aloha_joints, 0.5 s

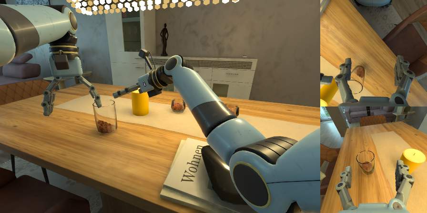R joints 39 2 80 39 -61 144, 730 -140 171, 74 52 -42, 57 -82 -2, 104. L joints 77 -19 28 -4 -107 18, 634 28 161, -11 0 -99, 0 100 0, 104. Torso joints 375. Camera 162 -36 334, 86 -36 -37, -39 -92 0
[1.344, -0.340, 0.481, -0.066, -1.870, 0.315, 1.00, 0.685, 0.043, 1.402, 0.689, -1.065, 2.518, 1.00, 0.375]

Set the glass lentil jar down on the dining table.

[1.344, -0.340, 0.481, -0.067, -1.870, 0.315, 1.00, 0.687, 0.049, 1.404, 0.695, -1.069, 2.519, 1.00, 0.375]
